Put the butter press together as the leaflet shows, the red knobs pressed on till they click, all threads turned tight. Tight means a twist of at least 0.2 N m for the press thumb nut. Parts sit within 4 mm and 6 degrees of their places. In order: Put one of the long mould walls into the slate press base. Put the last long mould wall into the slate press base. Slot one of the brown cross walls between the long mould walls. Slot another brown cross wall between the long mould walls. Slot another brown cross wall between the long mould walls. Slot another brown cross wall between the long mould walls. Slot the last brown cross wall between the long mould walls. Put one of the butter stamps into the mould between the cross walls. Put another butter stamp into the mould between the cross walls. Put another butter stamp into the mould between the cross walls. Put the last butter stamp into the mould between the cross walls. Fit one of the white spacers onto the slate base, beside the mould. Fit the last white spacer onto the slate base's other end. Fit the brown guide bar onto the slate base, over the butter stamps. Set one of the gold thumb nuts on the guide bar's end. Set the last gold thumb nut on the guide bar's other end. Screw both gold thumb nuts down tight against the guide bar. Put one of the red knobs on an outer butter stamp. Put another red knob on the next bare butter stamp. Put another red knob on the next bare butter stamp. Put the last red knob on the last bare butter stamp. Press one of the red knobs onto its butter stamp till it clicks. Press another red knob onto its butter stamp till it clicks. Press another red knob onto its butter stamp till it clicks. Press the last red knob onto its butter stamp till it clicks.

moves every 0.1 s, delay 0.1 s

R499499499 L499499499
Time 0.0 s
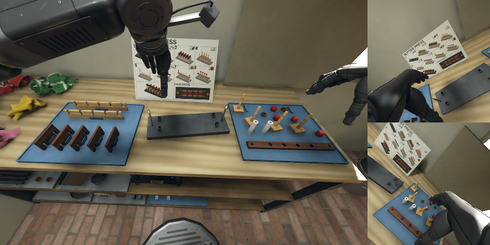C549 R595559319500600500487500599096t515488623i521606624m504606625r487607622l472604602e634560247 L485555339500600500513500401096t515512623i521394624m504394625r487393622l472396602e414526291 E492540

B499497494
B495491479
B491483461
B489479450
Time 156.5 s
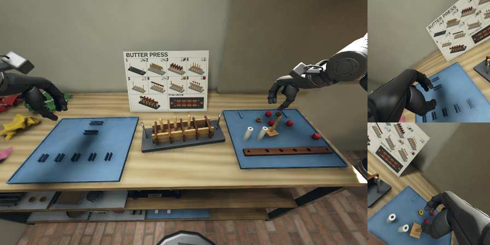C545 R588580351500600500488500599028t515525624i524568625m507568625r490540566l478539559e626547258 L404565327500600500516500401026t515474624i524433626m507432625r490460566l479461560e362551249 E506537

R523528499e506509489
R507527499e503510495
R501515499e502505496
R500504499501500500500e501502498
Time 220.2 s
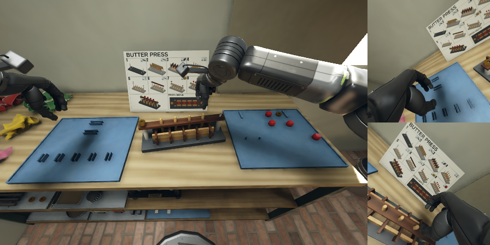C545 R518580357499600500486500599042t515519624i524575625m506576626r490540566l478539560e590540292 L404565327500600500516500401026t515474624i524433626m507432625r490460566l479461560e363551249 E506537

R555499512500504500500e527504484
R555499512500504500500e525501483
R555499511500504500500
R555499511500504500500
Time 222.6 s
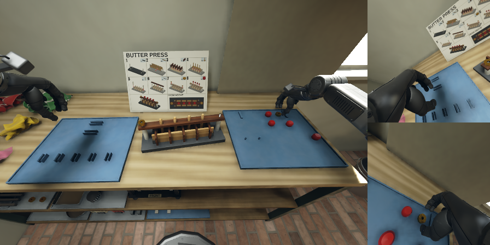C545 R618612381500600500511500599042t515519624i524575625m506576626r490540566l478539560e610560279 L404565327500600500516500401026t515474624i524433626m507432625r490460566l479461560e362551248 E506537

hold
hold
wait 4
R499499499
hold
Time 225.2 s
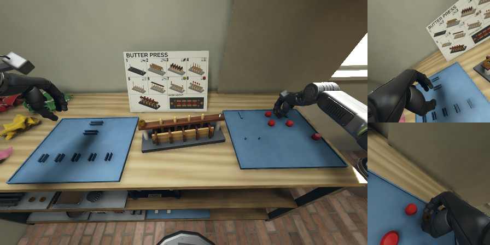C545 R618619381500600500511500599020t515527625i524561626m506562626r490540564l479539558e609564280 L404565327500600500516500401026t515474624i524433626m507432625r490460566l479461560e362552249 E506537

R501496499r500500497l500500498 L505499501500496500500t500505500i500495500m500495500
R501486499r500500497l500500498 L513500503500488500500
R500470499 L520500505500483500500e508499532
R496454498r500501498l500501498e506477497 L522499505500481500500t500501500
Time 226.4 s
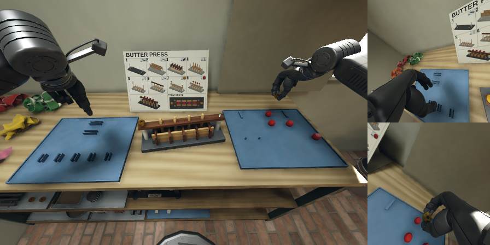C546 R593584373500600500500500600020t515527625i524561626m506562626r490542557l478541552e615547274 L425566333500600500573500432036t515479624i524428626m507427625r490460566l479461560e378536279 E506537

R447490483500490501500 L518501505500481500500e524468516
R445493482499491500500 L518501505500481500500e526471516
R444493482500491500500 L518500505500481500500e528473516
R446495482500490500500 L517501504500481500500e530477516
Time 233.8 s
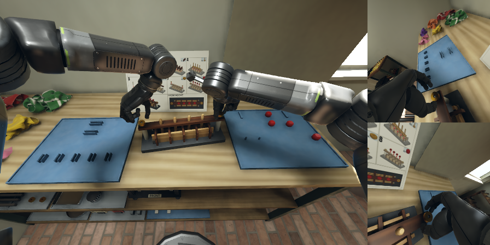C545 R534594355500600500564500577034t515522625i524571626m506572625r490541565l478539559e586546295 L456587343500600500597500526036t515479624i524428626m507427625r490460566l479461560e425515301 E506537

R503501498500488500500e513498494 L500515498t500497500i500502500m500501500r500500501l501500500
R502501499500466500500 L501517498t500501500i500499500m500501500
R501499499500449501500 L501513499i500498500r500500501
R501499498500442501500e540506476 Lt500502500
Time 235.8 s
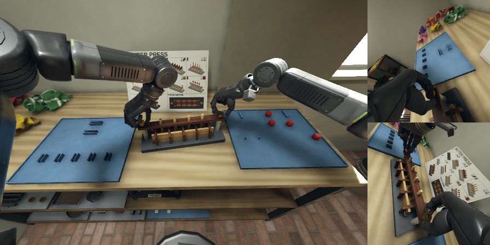C546 R534594355500600501418499558020t515528625i524564626m506563626r490540566l478539559e605553283 L456594343500600500597500526021t515472624i524436626m507436625r490460566l479461560e425518303 E506537

Rt501510497i499491498m500496498r500500499l501500499 Lt501492498i499505498m499502498r500500498l500500499
Rt501514497i499490498m500495498r500500497l501500497 Lt501488497i499507498m499504498r500500497l500500497
Rm500495498
Rr500500497 Lr500500497l501500497
Rt502513496r500500497l500500498 Lr500500497l501500497
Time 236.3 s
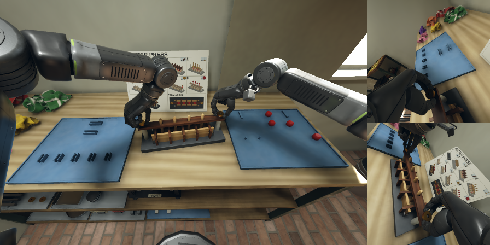C546 R534594355500600500418500558018t515529625i525563626m506562625r490540563l479539557e605553283 L456594343500600500597500526019t515471624i524436625m506438625r490460564l479461557e425518303 E506537

Ri498490497l500500498 Li499507498
Rt502514496m500495498r500500497l500501498 Lr500500497l500500498
Rr500500497l501501498
R500499499500502500500l500501498 L500499499500502500500r499500497l500500498
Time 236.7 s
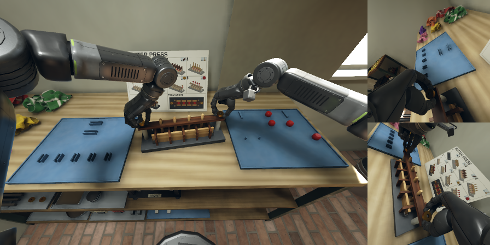C546 R535594355500600500418500558018t515529624i525563626m506562625r490540560l479540554e605553283 L456594343500600500597500526019t515471624i524436625m506438625r491460560l479461554e425518303 E506537

R500499499499516500500t502515496r500501498l500501498 L500499499500516500500
R500499498499533500500i498489497m499494498l500501498e504485496 L499499499500533500500e490491493
R500499498500543499500r500501498 L499498499500544500500t500490498r500499499l500499499
R499499498501547499500t503516495i497489496m500493497r499501499l500501499e496489503 L500498499500547500500t500489497
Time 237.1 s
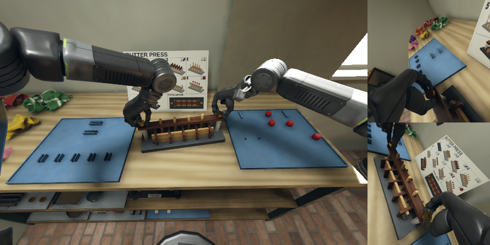C546 R535594355500600499439500579018t514530624i525563626m506562625r490541557l479541552e606551282 L456594343500600500600500496019t515471624i524436625m506438625r490460558l479461552e423517302 E506537

R499499499500549500500i497488496 L500499499500548500500t500487497i499508498m500505498l500499499
R499499499500553500500r499502499 L500499499501552500500t500486496i499509498r500499499l500499499e457507485
R499499499500557499500t505516496 L500499499501556499500t501485496m500506498
R499499499500558499500 L500499498500558499500t501486496i499510497r500498499l500499499e444521477
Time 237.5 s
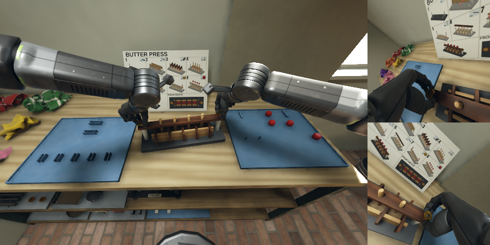C546 R534594354499600500505500600017t514530624i525562626m507562625r490542556l478542551e602546285 L456594343500600500573500431018t514470624i524436626m506438625r490459557l478459551e410515296 E506537

R499498500500559499500 L500499498500559500500
R499498500500558499500e450496523 L500499499500557500500
R499499499500555499500t504516496i498491497m499495498e449488519 L500499499500554500500t501488496i498509497
R500499499500550499500t502507498i499496499m500498499e452479513 L500499498500549499500t501494499i499504499m500503499
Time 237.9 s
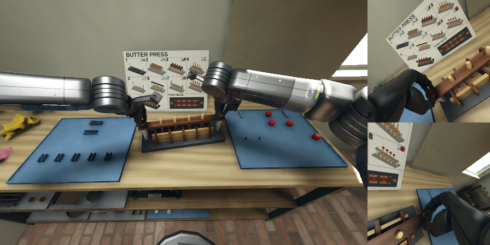C545 R535594355499600500576500565018t513529625i524562626m507561625r490543556l478542551e586545295 L457594343499600500500500400018t514470624i524437626m506438625r490458556l478458551e390524286 E506537

R500499499500545499500t501500500i500501500m501500500e454478509 L500499498500544499500t500501500i500499500m500499500
R500499499499540500500t501499500m501501500e460483505 L501499498500539499500i500499500m500499500
R500498499500517500500t502498500i500502500m500501500e478485501 L501499499500517499500t499502500i500499500m500498500e492514496
R500498499500487500500t502498500i500503500m500502500 L501499499500486500500t500502500i500499500m500498500e498516505
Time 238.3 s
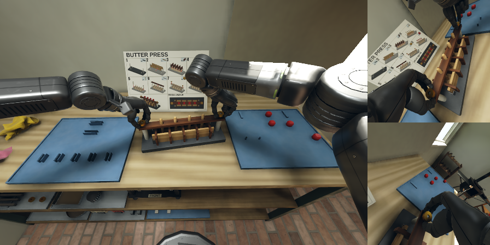C546 R535594355500600500599500512022t513527625i524563626m507564626r490543556l478542551e567535299 L457594343500600500445500417022t515472624i524434626m506436625r490458556l478458550e380531278 E506537

R501498498500466500500t501497500i500504500m500503499 L501499498500466500500t500503500i500497500m500497500e505513512
R502499498499456501500i500505500m500504499r500498504l501498503 L502499499500455500500t500502500
R501499499499450501500t501499500m499503500r500499503l500499503 L501498500500450500500m500498500r500501501l500501501
R501500499500446500500i499502499r500498507l500499504 L501499500500446500500r500501504l501503503e538484532
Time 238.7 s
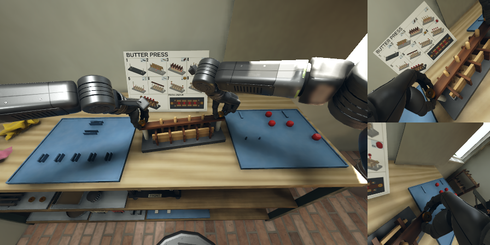C545 R535594355500600500583500556029t514524625i524568626m507568625r490542558l479541553e576532296 L457594343500600500489500401027t514474624i524431626m506433625r490458556l478458551e382534282 E506537

R501499499500443500500t501501499i499500499l500499502 L501499500500442501500i499500499l500501504
R501499499500442501500t501501500r500500504l501497504 L501499500500441501500r500501507l500501503e550486534
R500499499500441501500r500500502l501498503 L501500499499440501500m501500500l500500505
R500499499500445501500r500500502 L500499499499444501500r500501505e545496525
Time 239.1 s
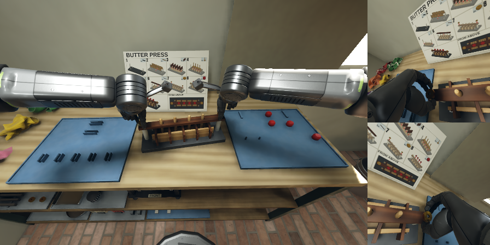C546 R534594355501600499507501600028t515525624i523568625m506569625r490541564l479538558e598534286 L456594343501600501571500430027t514474624i523431625m506432625r490460563l478461555e402528298 E506537

R500498499500450501500r500500502l500500502e525513485 L500499498499450501500l501500504e542491518
R500499499500455501500t500503500i500499500m500498500 L500499498499454501500t501499500i500501500m500503500e539483511
R500497500501457502500t500506500i500496500m500495500r500500501l500501501 L499498499499456501500t501496500i500504500m500505500e535485508
R500499500500458502500 L499499499500457501500m500505500e531489506
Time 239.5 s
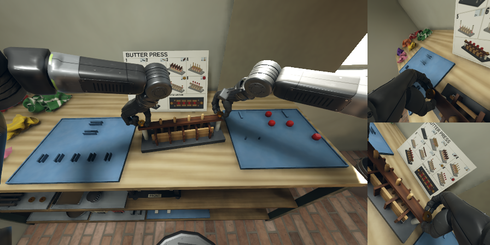C545 R534594355501600500444500583024t515528625i523567625m506567625r490541566l478539559e606540282 L456594343500600500600500490025t515473624i523432625m506435626r490460566l479461559e417523303 E506537

R501500500500466501500t500505500i500496500m500495500e500531506 L500499500500466500500t500501500i500504500m500506500
R500500500500494500500t500502499i501500500m500499499 L500498500500495500500i500504500m500501500
R499500499500523500500t499508497i500498499m500497498r500500499l501500499 L499499499500524500500t500497500i500501500m500503499e492494495
R499498498500539500500t500514496i499495499m500495498r500500497l501500497 L499498498500540500500t501490498i500503499m500505497r500500498l500500499
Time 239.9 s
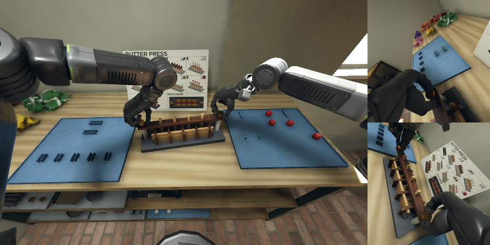C546 R535594354500600500433500575021t515529624i524565625m506564625r490540566l478539559e606544281 L456594342499600500600501504022t515473624i524436625m507436626r490460566l479461559e420521303 E506537

R499498498500543500500t501515495i499494498m500495498e493476501 L500498498500543500500t501485496i499505498m499508496r500500497l500500497
R499498500500543500500t503515496i498493498m500494498r500500497l501500497 L500499499500542500500t500484495i499506498m499508496
R499498500500546500500i498492498r500500497l501500498 L499499499500546499500i499507498m499509497r500500497l501500497
R499498500500552499500l501500498e468486519 L499499499500553499500r500500497l501499498
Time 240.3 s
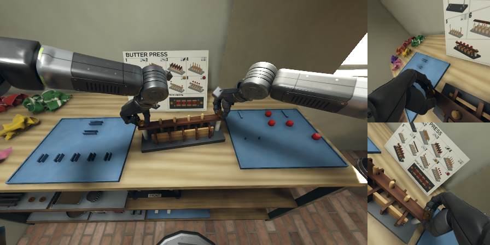C546 R535594354500600499480501598018t514531624i524565625m506563625r490540563l479539556e604538282 L456594343500600500588500453019t517470624i523436625m506437625r491460563l479461557e414519300 E506537

R499498500501557499500r500500497l500500498 L499498499500557500500t498488497i499505499m500508498l501499498
R499498501501559499500e453490524 L500499499500559500500t498487497i499506499m500508497r500500497l500500498
R500498501500558499500t504515495r500501497l500500498 L500499499500558500500t498486496i499506498l500500498
R500497500500556499500 L500499498501556499500m500509496r499499497l500500498e456518468
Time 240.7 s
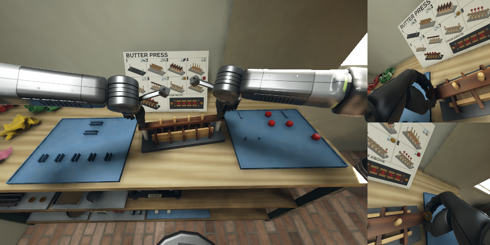C545 R535595355499600500563500577019t513530624i523564625m506563625r490540559l479539553e585533293 L457594343499600499518499402019t516470624i523437625m506437626r491460559l479460553e391524288 E506537

R501498500500553499500t503510498i500496499m500497499r500500499 L500499498501552499500t499491498i500504499m500505498r500500499
R501498500500547499500t501502500i500499500m500499500r500499501l500500501e458507514 L500499498500547499500t500499500i500501500m500501500r500500501l500500501
R501498499499543500500t500499500i500501500m500501500e461503510 L500499499500542500500t500501500i500499500m500499500
R501498499499529500500t501499500i500502500m500502500e471497505 L501499499500528499500t500502500i499499500m500499500e490513493
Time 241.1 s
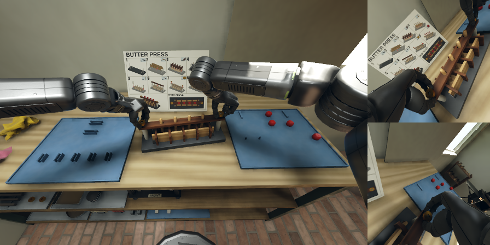C546 R535594355500600500598500520021t512528624i524564625m506564625r490540559l479539553e569535298 L457594343499600500452499412021t517471625i524435625m506436626r491460559l479460553e381529279 E506537

R501498499500499500500t501499500i500503500m500502500 L501499499500499499500t499503500i499498500m500498500e496513501
R501498499500473500500t501498500i500503500m500502500 L501499498500473500500t499503500i500498500m500498500e502514509
R502499498500459500500 L501498498500459500500i500498500m500498500
R501499498500452500500 L501498499500452500500t500501500i500498500
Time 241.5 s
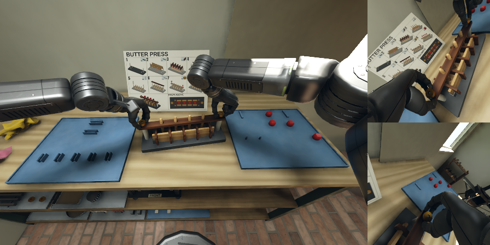C546 R535594355500600500591500542026t513526624i524568625m506567625r490540559l478539554e574531296 L457594342500600499474499403027t516475624i523432625m506433626r491460559l479460554e381533281 E506537

R501499499500448500500t501499500m500501500r500500502l500500502 L501498500500447500500i500499500
R501499499500444501500m500501500r500501503l500500504 L502499500500443501500m500499500r500500501e543484535
R501499499500442501500m500501500r500501503 L501499500500441501500t499500500i500501500m500498500r500500503l501501502
R501499499500441501500t501500500r500500503l501499502 L501499499500441501500m500499499r500500504l501502503e550489532
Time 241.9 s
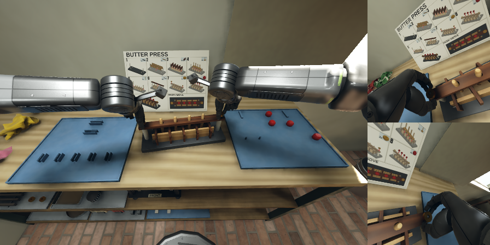C545 R535594355500600500535500594027t514526624i524568625m506568625r490541562l478539557e592532289 L456594343501600500549500413028t516475624i523432625m506432626r491460561l479460554e396528294 E506537

R501499499500443501500l501500502 L501500499500443501500
R500498499500449501500r500500502 L501499499499448501500r499499503l500500502e542495521
R500499499500454501500r500500502e520514489 L500500498499454501500i500499500r499500502l500500502e538491515
R500499500500457501500t500505500i500495500m500495500l500500501 L499499499499457501500t500495500i500505500m500505500r500500502l500499503e536485509
